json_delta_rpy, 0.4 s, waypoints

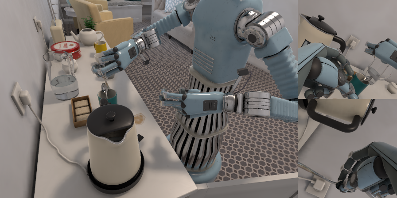R 597 28 606, 83 -48 -29, 50 86 0, 0, tips 16 81 126, 26 94 127, 7 100 126, -9 65 58, -22 62 51. L 379 206 567, 0 -96 -29, -100 0 0, 47, tips 16 -58 127, 26 -121 128, 6 -121 127, -9 -63 71, -21 -61 63. Camera 657 616 902, -33 -73 -60, -92 38 4

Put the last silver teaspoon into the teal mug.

{"right": {"position": {"x": -9.2, "y": 1.6, "z": -48.9}, "rotation": {"roll": 0.2, "pitch": 0.5, "yaw": 0.1}, "thumb": {"thumb_x": 2.4, "thumb_y": 6.2, "thumb_z": -2.2}, "index": {"index_x": -1.0, "index_y": -5.3, "index_z": -1.4}, "middle": {"middle_x": -0.1, "middle_y": -1.2, "middle_z": -0.3}, "ring": {"ring_x": -0.2, "ring_y": 0.4, "ring_z": 0.0}, "little": {"little_x": 0.6, "little_y": 0.0, "little_z": -0.3}}, "left": {"position": {"x": 0.3, "y": 0.3, "z": -0.1}, "thumb": {"thumb_x": -0.2, "thumb_y": 1.2, "thumb_z": -0.1}, "index": {"index_x": 0.0, "index_y": -0.6, "index_z": -0.1}, "middle": {"middle_x": 0.0, "middle_y": -0.1, "middle_z": -0.1}, "ring": {"ring_x": -0.1, "ring_y": 0.0, "ring_z": 0.0}, "little": {"little_x": 0.9, "little_y": -0.3, "little_z": -0.2}}}
